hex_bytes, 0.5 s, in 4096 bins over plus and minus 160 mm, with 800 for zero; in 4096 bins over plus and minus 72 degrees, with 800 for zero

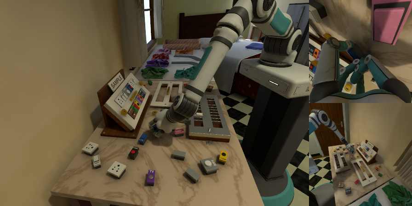R -10 491 593, -42 78 47, -74 0 -67, 34, tips 0 -39 146, -20 7 91, 8 13 147, -12 16 149, 14 4 117. Base. Camera 1294, -2 51 86, 100 5 0

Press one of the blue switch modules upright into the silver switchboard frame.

83E80084C800800800E20800800800800800800800800800800800800800800800800800800
